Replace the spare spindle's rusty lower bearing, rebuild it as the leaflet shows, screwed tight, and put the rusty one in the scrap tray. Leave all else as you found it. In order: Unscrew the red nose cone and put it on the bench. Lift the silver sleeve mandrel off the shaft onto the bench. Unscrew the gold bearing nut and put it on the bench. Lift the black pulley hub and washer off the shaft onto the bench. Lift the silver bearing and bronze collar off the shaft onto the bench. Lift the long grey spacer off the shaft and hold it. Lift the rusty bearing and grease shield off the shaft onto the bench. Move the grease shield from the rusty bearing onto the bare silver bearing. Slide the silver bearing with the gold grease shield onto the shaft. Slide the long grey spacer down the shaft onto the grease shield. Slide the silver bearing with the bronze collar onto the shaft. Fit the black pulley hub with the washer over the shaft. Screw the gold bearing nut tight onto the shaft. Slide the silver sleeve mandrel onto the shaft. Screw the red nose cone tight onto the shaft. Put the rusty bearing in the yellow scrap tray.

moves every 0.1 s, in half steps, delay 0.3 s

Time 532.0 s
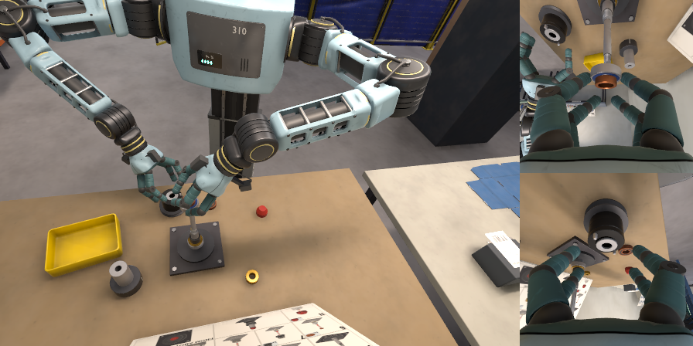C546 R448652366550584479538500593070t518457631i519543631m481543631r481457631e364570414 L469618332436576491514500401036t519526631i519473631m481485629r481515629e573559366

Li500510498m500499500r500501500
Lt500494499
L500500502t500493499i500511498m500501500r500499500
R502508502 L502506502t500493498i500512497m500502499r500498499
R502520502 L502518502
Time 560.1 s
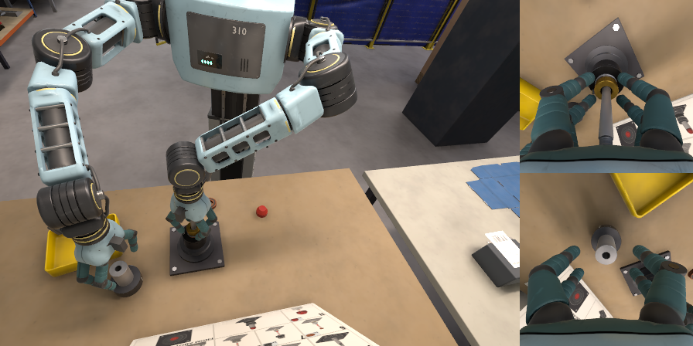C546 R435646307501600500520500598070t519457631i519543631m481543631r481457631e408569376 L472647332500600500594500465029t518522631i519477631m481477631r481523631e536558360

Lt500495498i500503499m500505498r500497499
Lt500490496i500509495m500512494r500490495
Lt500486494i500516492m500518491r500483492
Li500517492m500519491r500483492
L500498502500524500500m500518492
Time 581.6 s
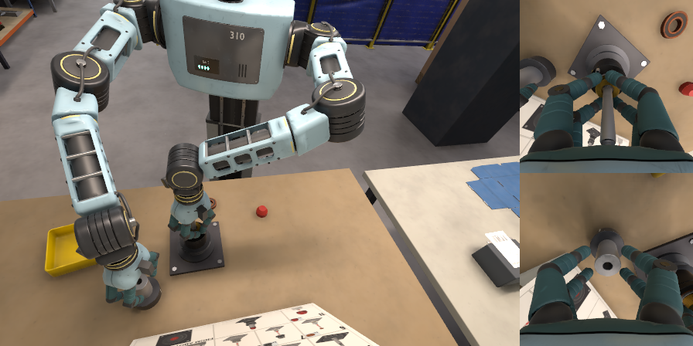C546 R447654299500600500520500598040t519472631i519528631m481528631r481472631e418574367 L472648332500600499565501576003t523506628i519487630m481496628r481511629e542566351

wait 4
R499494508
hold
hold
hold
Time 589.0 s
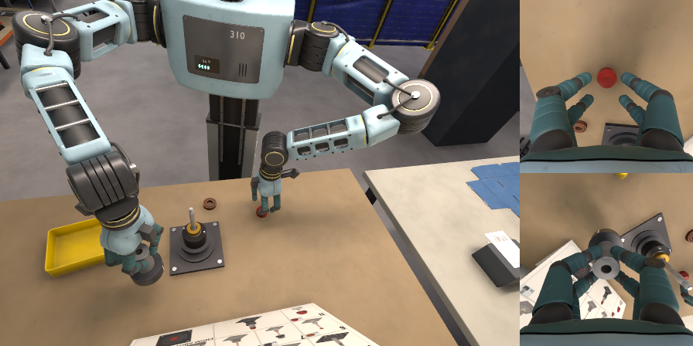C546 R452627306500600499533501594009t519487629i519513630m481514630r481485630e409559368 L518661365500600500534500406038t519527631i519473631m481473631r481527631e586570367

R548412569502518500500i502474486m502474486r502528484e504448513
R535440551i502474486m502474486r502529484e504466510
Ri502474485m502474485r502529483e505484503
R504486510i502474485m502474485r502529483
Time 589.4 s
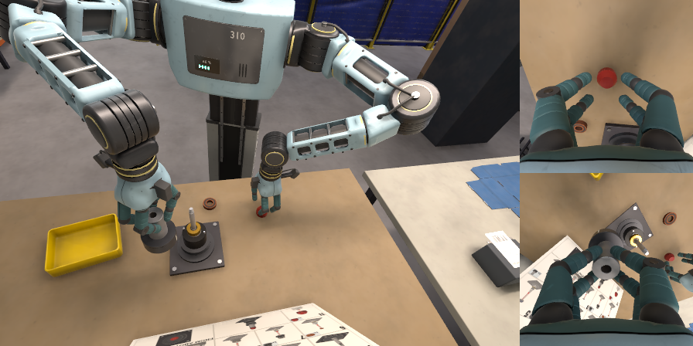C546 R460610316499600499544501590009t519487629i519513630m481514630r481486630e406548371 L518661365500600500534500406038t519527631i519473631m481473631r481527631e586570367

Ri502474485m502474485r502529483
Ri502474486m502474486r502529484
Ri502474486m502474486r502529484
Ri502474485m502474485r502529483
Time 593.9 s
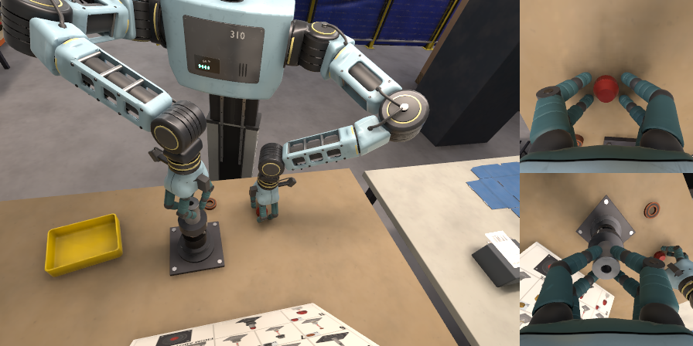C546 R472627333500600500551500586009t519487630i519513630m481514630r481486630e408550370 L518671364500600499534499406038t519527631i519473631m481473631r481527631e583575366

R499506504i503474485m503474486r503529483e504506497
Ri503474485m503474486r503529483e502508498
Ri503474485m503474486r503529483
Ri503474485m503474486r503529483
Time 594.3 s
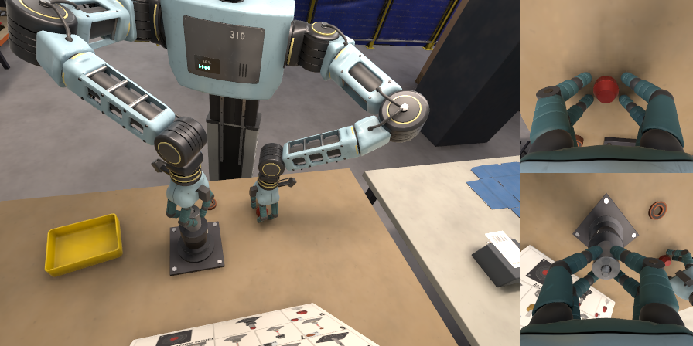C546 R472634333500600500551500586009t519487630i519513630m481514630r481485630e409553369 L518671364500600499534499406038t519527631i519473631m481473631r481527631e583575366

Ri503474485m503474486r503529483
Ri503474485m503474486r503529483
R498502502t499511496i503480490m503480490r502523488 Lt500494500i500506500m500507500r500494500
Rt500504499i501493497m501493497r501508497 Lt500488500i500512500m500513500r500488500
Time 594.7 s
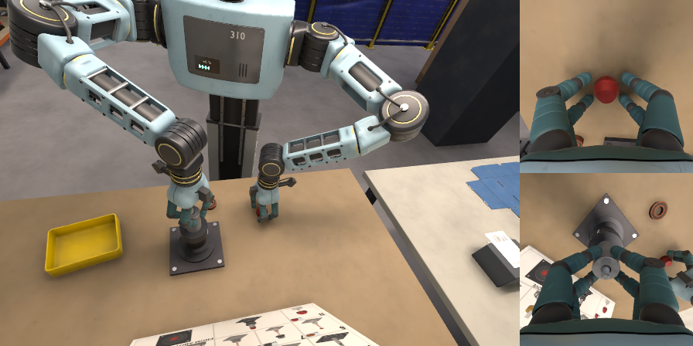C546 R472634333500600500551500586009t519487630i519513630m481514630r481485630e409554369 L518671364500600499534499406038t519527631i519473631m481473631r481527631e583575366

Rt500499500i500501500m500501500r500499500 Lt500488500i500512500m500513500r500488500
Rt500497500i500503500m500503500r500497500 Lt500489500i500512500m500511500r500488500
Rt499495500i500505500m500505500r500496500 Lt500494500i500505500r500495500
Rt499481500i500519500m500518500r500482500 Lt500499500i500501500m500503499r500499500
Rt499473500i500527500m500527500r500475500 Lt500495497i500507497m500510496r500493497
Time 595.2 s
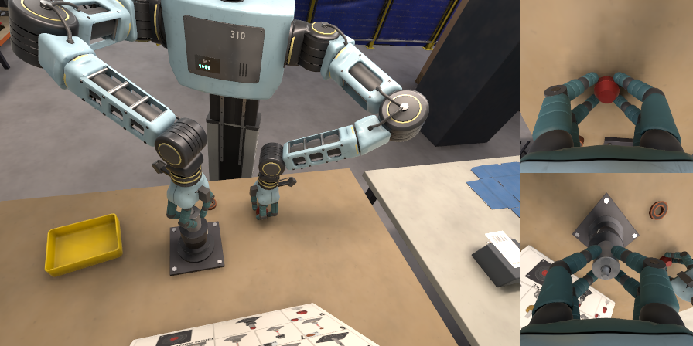C546 R472634333500600500551500586013t519486630i519514630m481516630r481483630e409554369 L518671365500600499534499406017t519516631i519483631m481484632r481517631e583575366

Rt500480500i500520500m500519500r500481500 Lt500490496i500514494m500517493r500486494
Rt500492500i500509500m500509500r500492500 Lt500487494i500518491m500520490r500481491
Rt500501501m500501501 Li500517492r500482492
R501496504m500499501 Lm500519491
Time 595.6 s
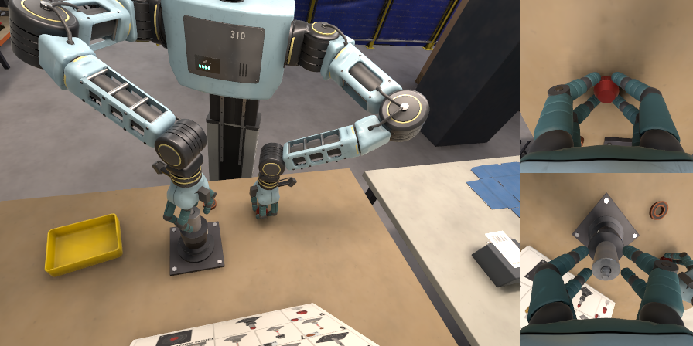C546 R472634333500600500551500586053t518464630i519534631m481534630r481465631e409554369 L518671364500600499534499406012t519514631i519485631m481485632r481515631e583575366

R499486504 L498492502m500518492
R499470504 L498482502502498500500t498492497i500515494
R494444503 L494454499502492500500
R489422506e486460512 L487428494500484500500
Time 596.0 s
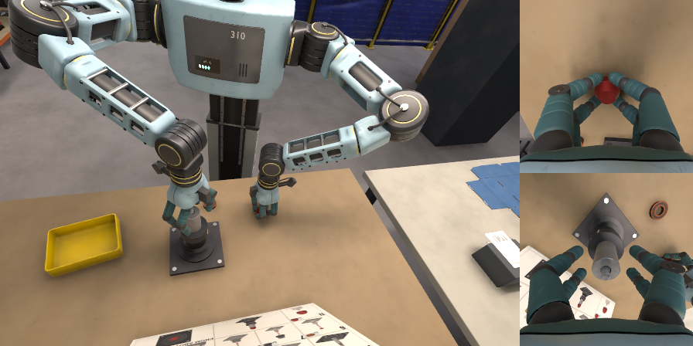C546 R472634333500600500551500586060t519462631i519538631m481539631r481461631e409554369 L518671364500600499534499406006t520510629i519488630m481487631r481515631e583576366

R470414513e467454522 L473404484500474500500
R447422525e448458529 L457392475500466500500
R421444535e423470539 L441390465500460500500
R397466541e409478550 L430392457500458500500
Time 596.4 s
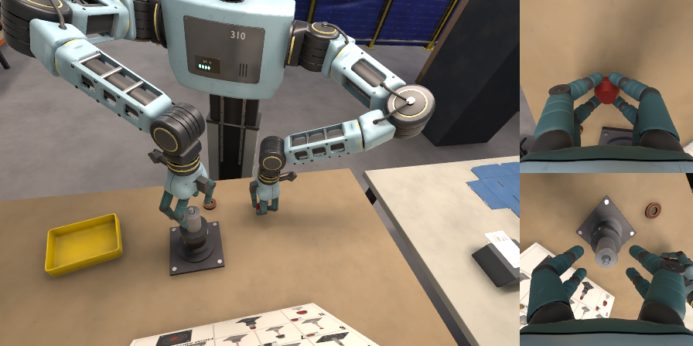C546 R471625333500600500551500586060t519462631i519538631m481538631r481461631e408550370 L517663364500600500539500408006t520510630i519488630m481487631r481515631e584573366

R384488546 L425398452500458500500
R378498549 L420402448500458500500
R379504551 L420404446500456500500
R381508552 L418406447500456500500
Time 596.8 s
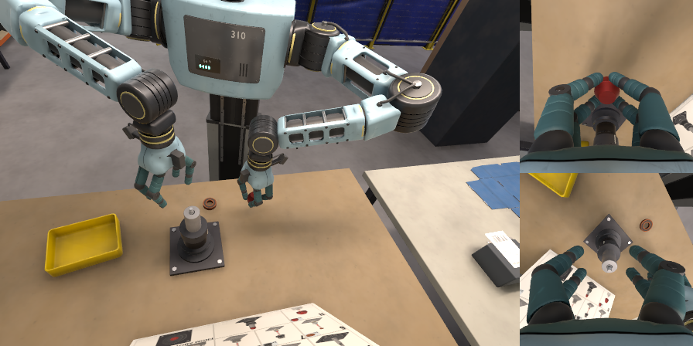C546 R458615338500600499551501586060t519462631i519538631m481538631r481461631e396543377 L508644357500600500559500419006t520510630i519488630m481486631r481515631e581566363

R383508552 L416414445500458500500
R389508549 L411428440500458500500
R407506540 L404454437500458500500
R432506530 L404478435498460502500
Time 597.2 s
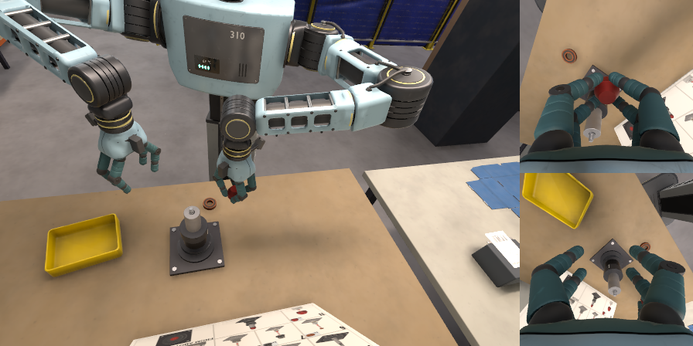C546 R437616346501600499551500586060t519462631i519538631m481538631r481461631e378544389 L494628348501600500578500437006t520510630i519488630m481486631r481515631e570560358

R463504518 L420498446498468502500
L442506459496476503500
L470508477
hold
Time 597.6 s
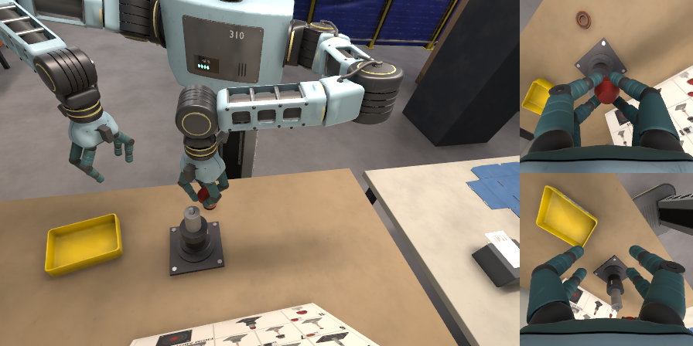C546 R422617353501600499551500586060t519462631i519538631m481538631r481461631e366549403 L478620337501600501591500458006t520510630i519488630m481486631r481515631e554557353

L500502500498498500500
hold
hold
hold
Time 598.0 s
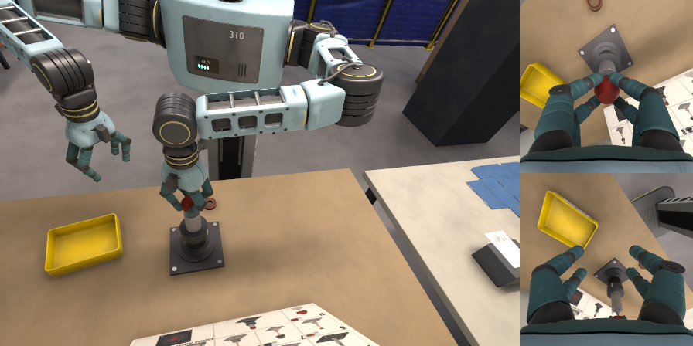C546 R421617353500600500551500586060t519462631i519538631m481538631r481461631e365549405 L472621332500600500594500466006t520510630i519488630m481486631r481515631e545558352

hold
R504498501 L504500501
R506498501 L506500501
hold
hold
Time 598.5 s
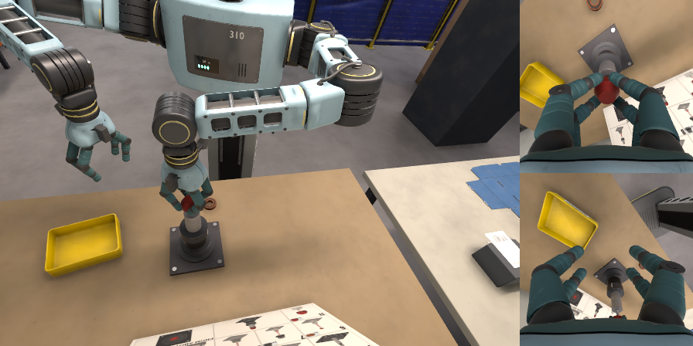C546 R421617353500600500551500586060t519462631i519538631m481538631r481461631e365549405 L472622332501600500594499466006t520510630i519488630m481486631r481515631e545558352

R502500502
L502498502
hold
L502500502
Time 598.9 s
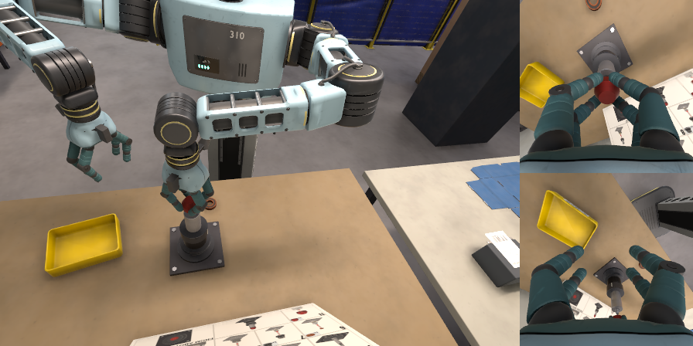C546 R421617353500600500551500586060t519462631i519538631m481538631r481461631e366549404 L472622332501600500594499466006t520510630i519488630m481486631r481515631e545558352

R502498502 L502506502500500502500
L503514504
L503520504
L503522504
L501518504
L502512502500526500500
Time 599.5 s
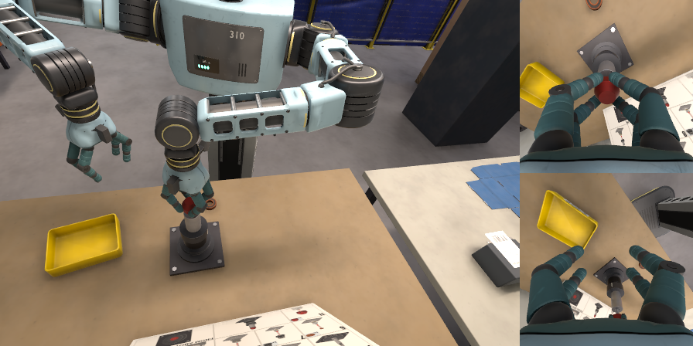C546 R421617353500600500551500586060t519462631i519538631m481538631r481461631e366549404 L472623332500600500594500466006t520510630i519488630m481486631r481515631e546558352

L502502500500570500500
L504498499500610500500
L502498500500632500500e500502500
L502498500500638500500
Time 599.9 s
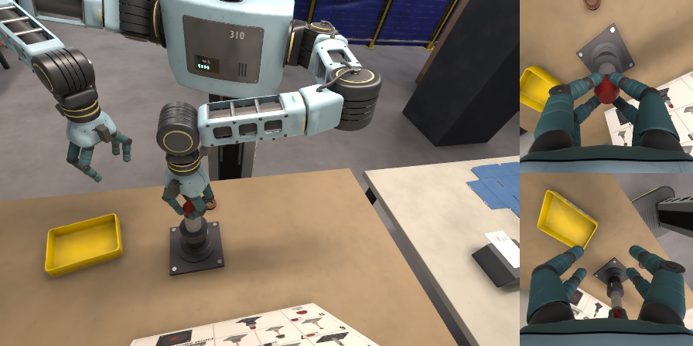C546 R421617353500600500551500586060t519462631i519538631m481538631r481461631e366549404 L472626333500600500591500459006t520510630i519488630m481486631r481515631e545560352

L502498500500640500500
L502498500500640500500
L502498500500642500500
L500498500500642500500
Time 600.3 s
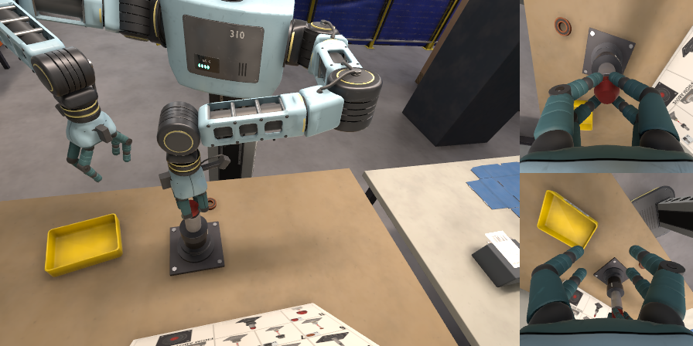C546 R421617353500600500551500586060t519462631i519538631m481538631r481461631e366549404 L472626333500600500538500408006t520510630i519488630m481486631r481514631e546561352

L500498500500642500500
L500498500498640500500
L500498500498640502500
L500498502498640502500
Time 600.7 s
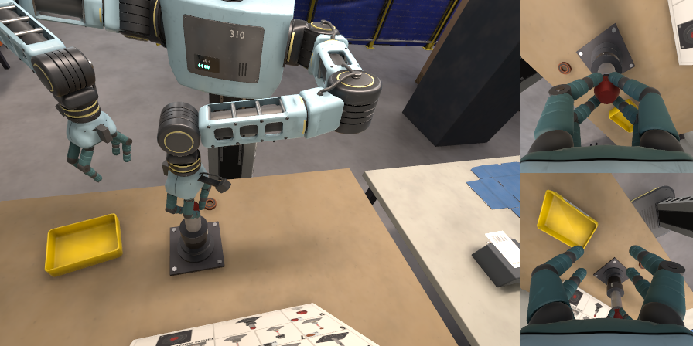C546 R421617353500600500551500586060t519462631i519538631m481538631r481461631e366549404 L472626332500600500457501410006t520510630i519488630m481486631r481514631e546562352

L500498502500640500500
L500498502500640500500
L500498502498640500500
L500498502498640500500
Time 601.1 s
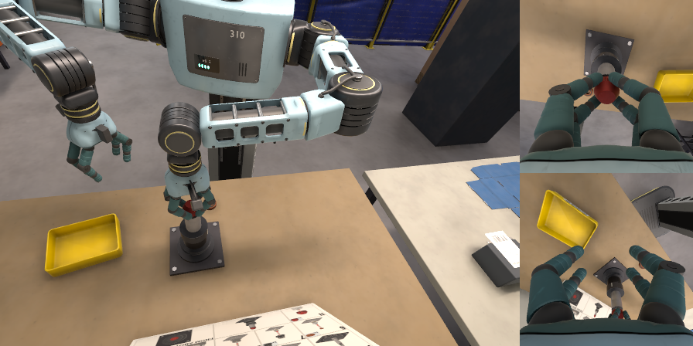C546 R421617353500600500551500586060t519462631i519538631m481538631r481461631e366549404 L472626332499600500404500471006t520510630i519488630m481486631r481515631e546563352

L500498502498640500500e498496500
L500498502500640500500
L501498504500640500500
L503498504500640502500
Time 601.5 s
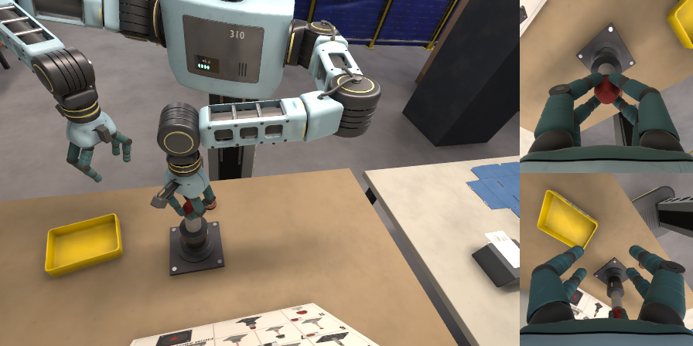C546 R421617353500600500551500586060t519462631i519538631m481538631r481461631e366549404 L472626332500600500414500552006t520510630i519488630m481486631r481515631e546563352

L503498504500640502500
L503498504500640502500
L502498502500640500500
L502498502500640500500
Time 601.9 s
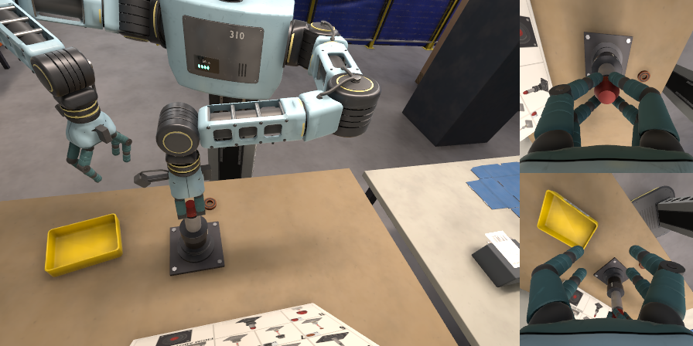C546 R421617353500600500551500586060t519462631i519538631m481538631r481461631e366549404 L472626332500600500481500598006t520510630i519488630m481486631r481515631e546563352

L502498502500640500500
L504498501500616500500
L504498501500570502500
L504498501500530502500
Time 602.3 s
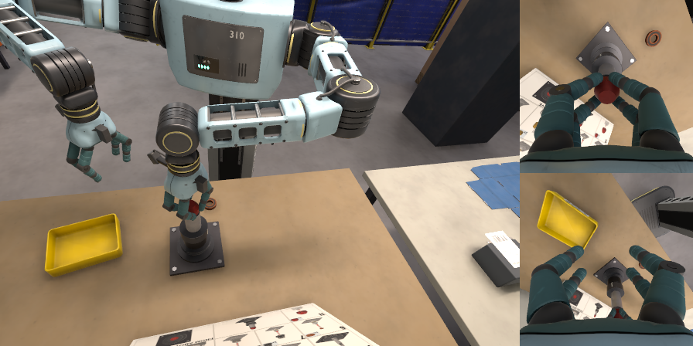C546 R421617353500600500551500586060t519462631i519538631m481538631r481461631e366549404 L472626332500600500560500580006t520510630i519488630m481486631r481515631e546564352

hold
hold
hold
L504498501500496500500t499493497i500513494m500516493r500485494
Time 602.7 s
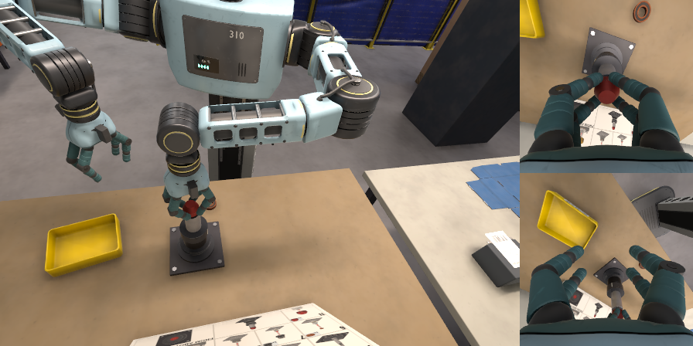C546 R421617353500600500551500586060t519462631i519538631m481538631r481461631e366549404 L472626332500600500587500549006t520510630i519488630m481486631r481515631e546564352

L504498501500494500500t499501499i500504498m500506497r500494497
L504498501500492500500t499510501i500493500m500495499r500505500
L504498501500484500500t499512501i500489501m500491500r500508500
L504498501500446500500t499512501i500489501m500491500r500509501
L502498502500406500500i500492501
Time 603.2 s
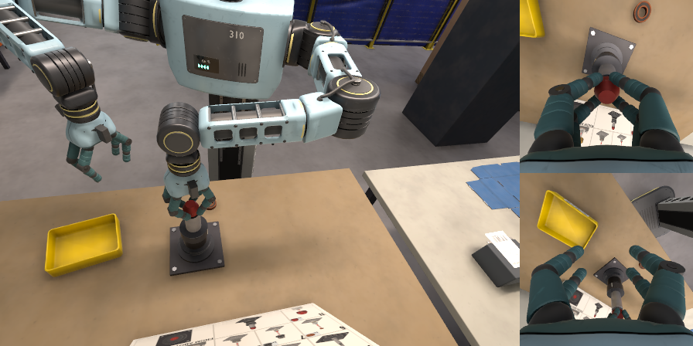C546 R421617353500600500551500586060t519462631i519538631m481538631r481461631e366549404 L472626332500600500586500550008t520512630i519487630m481486631r481515631e546564352

L500498502500376500500t500502500i500497500m500497500r500503500e498496500
L500498502500366500500t500499500
L502500502500362500500i500501500r500499500
L503500504500362500500m500501500
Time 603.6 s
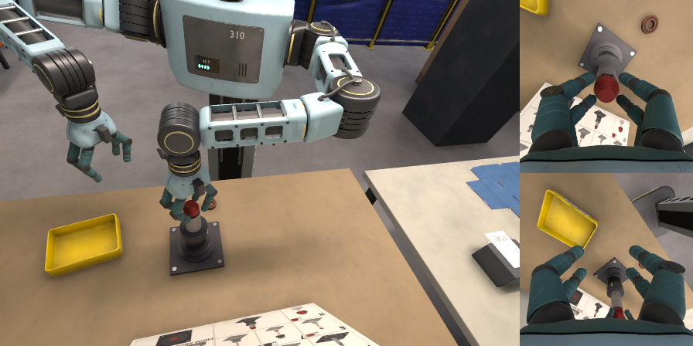C546 R421617353500600500551500586060t519462631i519538631m481538631r481461631e366549404 L472626332500600500563500577032t519524631i519476631m481477631r481523631e546564352

L503500504500362500500
L503498504500362500500e498492500
L502498502500362500500
L502498502500362500500
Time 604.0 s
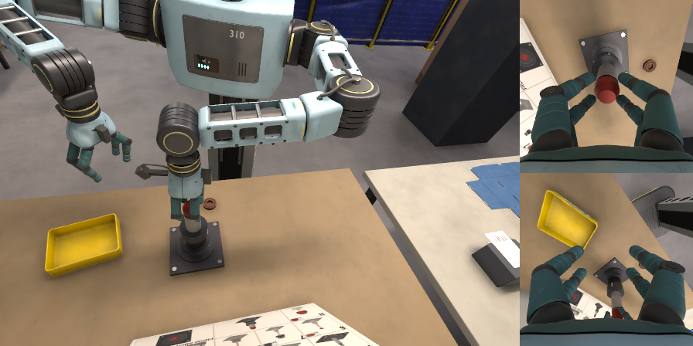C546 R421617353500600500551500586060t519462631i519538631m481538631r481461631e366549404 L472626332500600500487500599030t519523631i519477631m481477631r481523631e546564352

L502498502500362500500
L502500502500362500500
L502500502500362500500
L502500502500360500500
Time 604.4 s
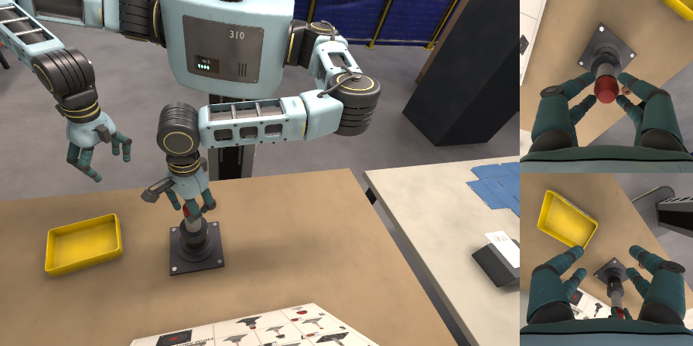C546 R421617353500600500551500586060t519462631i519538631m481538631r481461631e366549404 L472626332500600501418500558030t519523631i519477631m481477631r481523631e546563352

L502498502500360498500
L503498504500362498500
L503498504500362498500
L503498504500362500500
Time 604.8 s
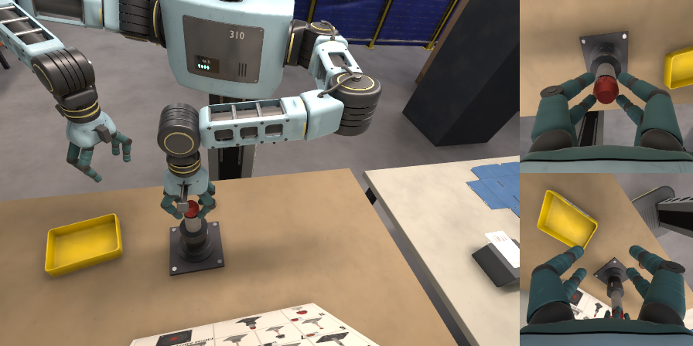C546 R421617353500600500551500586060t519462631i519538631m481538631r481461631e366549404 L472626332499600501402500479030t519523631i519477631m481477631r481523631e546562352

L502498502500362500500e498492500
L502500502500362500500
L502500502500362500500
L500500502500362500500
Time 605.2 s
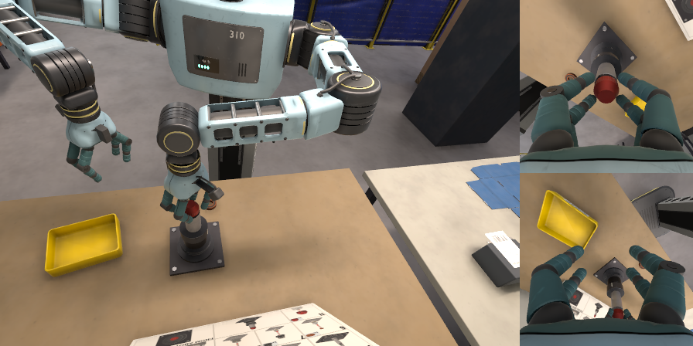C546 R421617353500600500551500586060t519462631i519538631m481538631r481461631e366549404 L472626332500600500449500414030t519523631i519477631m481477631r481523631e546562352

L502498502500362500500
L502498502500362500500
L502498502500362500500
L502500502500370500500
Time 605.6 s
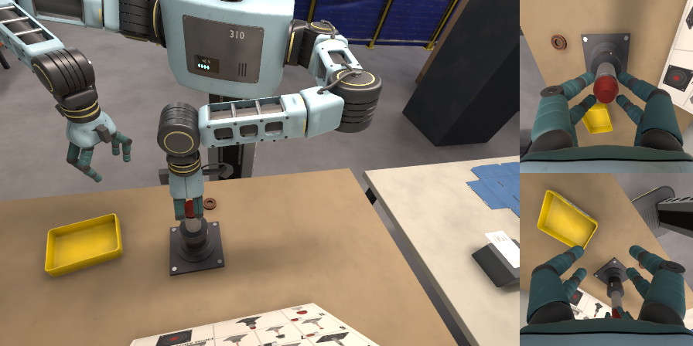C546 R421617353500600500551500586060t519462631i519538631m481538631r481461631e366549404 L472626332500600500529500404030t519523631i519477631m481477631r481523631e546561352

L502500502500408500500
L502498502500452500500
hold
hold
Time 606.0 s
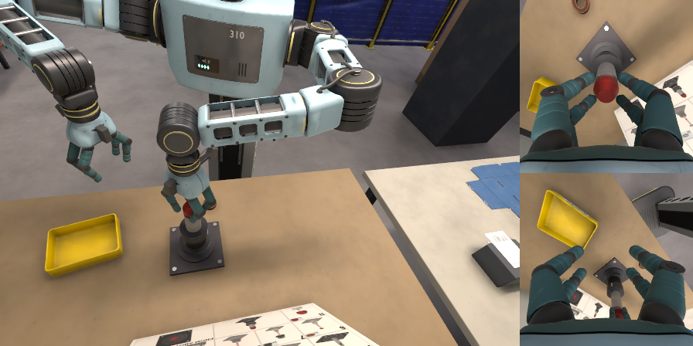C546 R421617353500600500551500586060t519462631i519538631m481538631r481461631e366549404 L472626332500600500589500454030t519523631i519477631m481477631r481523631e546560352

hold
Lt500495500i500506500m500505500r500494500
Lt500489500i500512500m500512500r500488500
Lt500489500
Lt500497499i500505498m500505498r500494498
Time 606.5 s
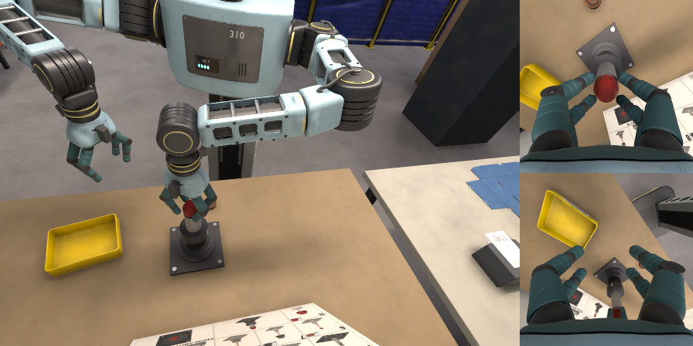C546 R421617353500600500551500586060t519462631i519538631m481538631r481461631e366549404 L472626332500600500594500465030t519523631i519477631m481477631r481523631e546560352

Lt500496497i500509495m500507496r500492496
Lt500494497i500513494m500510495r500490495
L503500504500506500500i500512495m500509496
L503498504500546500500m500508497
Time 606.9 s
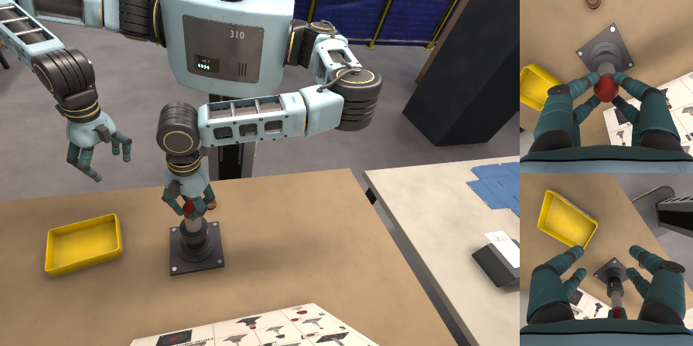C546 R421617353500600500551500586060t519462631i519538631m481538631r481461631e366549404 L472626332500600500594500465016t519516631i519484632m481485631r481515631e546560352

L503498504500590502500
L503498504500624502500
L503498504498636502500t499494498i500513495m500509497r500490496e500498500
L503498504498640500500t499493497i500515494m500510496r500488495
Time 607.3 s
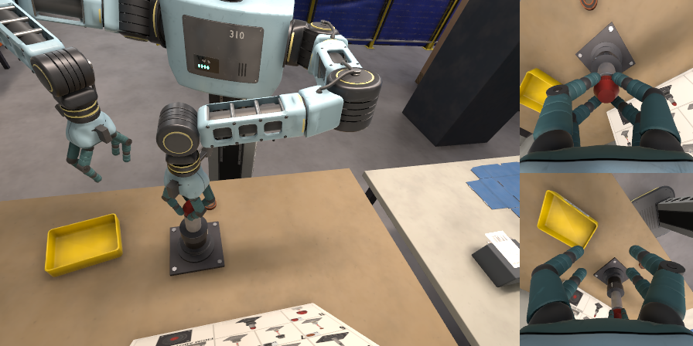C546 R421617353500600500551500586060t519462631i519538631m481538631r481461631e366549404 L472626332500600500588500453014t519515630i519485630m481487630r481513630e546560352

L503498504498640500500t499492496i500516493m500512495r500486494
L503498504500640500500
L505498503500640500500r500487494
L504498501498640500500
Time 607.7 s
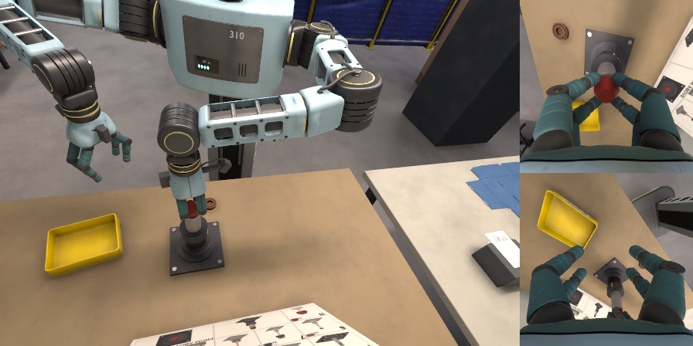C546 R421617353500600500551500586060t519462631i519538631m481538631r481461631e366549404 L472626332499600500528500404013t519515630i519485630m481487630r481513630e546560352

L502498502498640500500
L502498502498640500500
L502498502500640500500
L502498502500640500500
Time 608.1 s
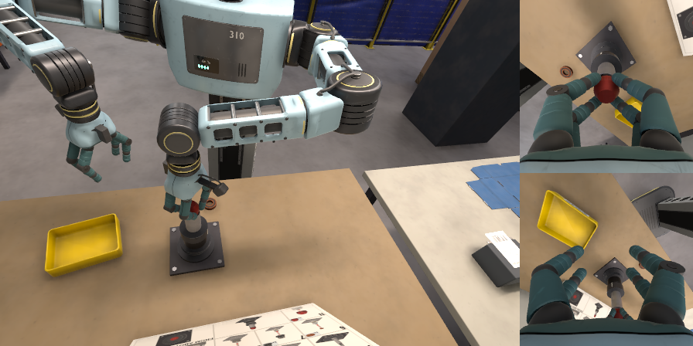C546 R421617353500600500551500586060t519462631i519538631m481538631r481461631e366549404 L472626333500600500447500415013t519514629i519485630m481487630r481513630e546561352

L502498502500640500500
L502498502498640502500
L502498502498640502500
L502498502498640502500
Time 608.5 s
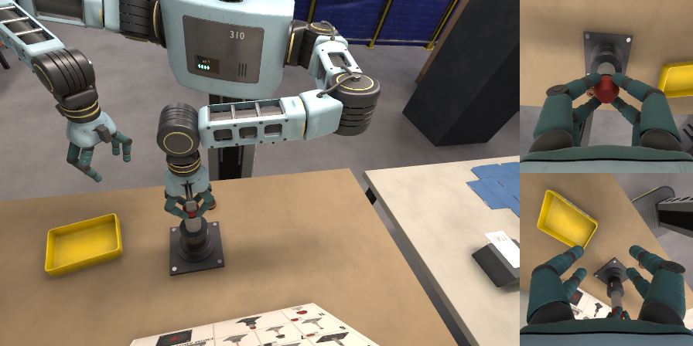C546 R421617353500600500551500586060t519462631i519538631m481538631r481461631e366549404 L472626333500600500402500482013t519514629i519485630m481487630r481513630e546563352

L500498502500640500500
L500498502500640500500
L500498502500640500500
L500498502500640500500e498496500
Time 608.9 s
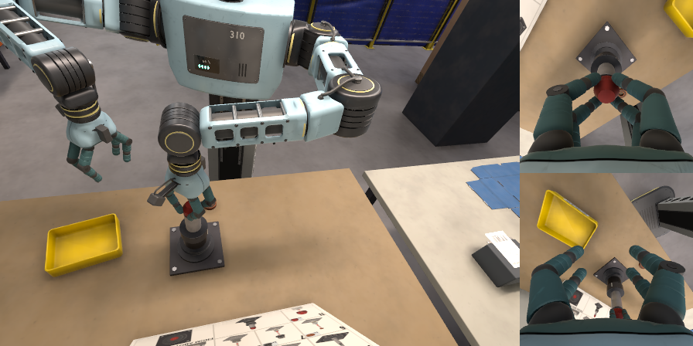C546 R421617353500600500551500586060t519462631i519538631m481538631r481461631e366549404 L472627333500600500421500561013t519515629i519485630m481487630r481513630e546563352

L500498502500640500500
L500498502500640500500
L501498504500640502500
L501498504500640502500
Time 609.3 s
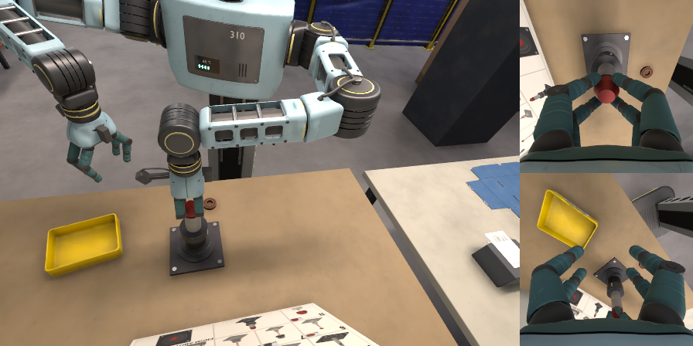C546 R421617353500600500551500586060t519462631i519538631m481538631r481461631e366549404 L472627332500600500492500600013t519515629i519485630m481487630r481513630e546564352

L501498504500632500500
L501498504500594500500
hold
L501498504500516500500
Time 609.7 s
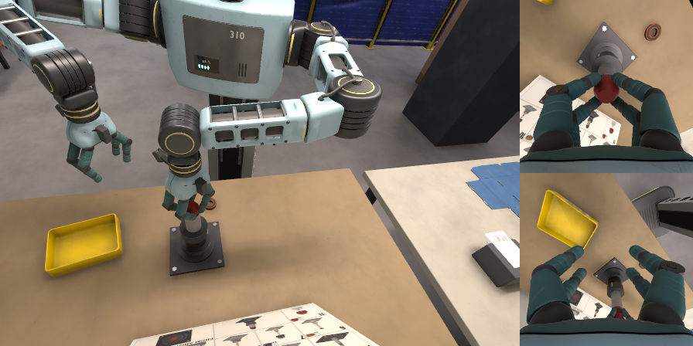C546 R421617353500600500551500586060t519462631i519538631m481538631r481461631e366549404 L472627332499600500568500573013t519515629i519485630m481487630r481513630e546564352

hold
hold
L501498504500496500500t500494498i500512495m500508497r500491496
L501498504500492500500t500498500i500504499m500503499r500497499
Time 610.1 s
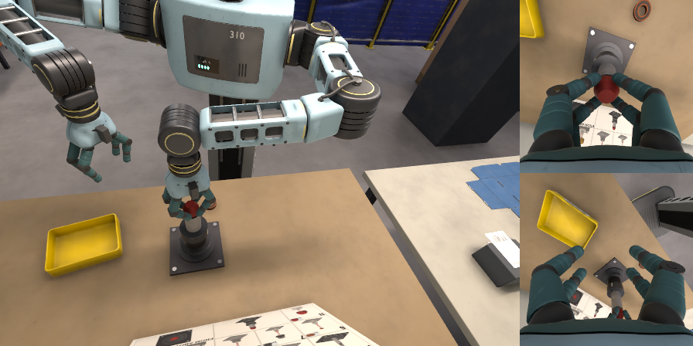C546 R421617353500600500551500586060t519462631i519538631m481538631r481461631e366549404 L472627332499600500587500548013t519515629i519485630m481487630r481513630e546564352

L501498504500490500500t500501500i500499500m500499500r500501500
L501498504500484500500t500503500i500497500m500497500r500503500
L501498504500448500500t500505500i500495500m500495500r500504500
L501498504500406500500
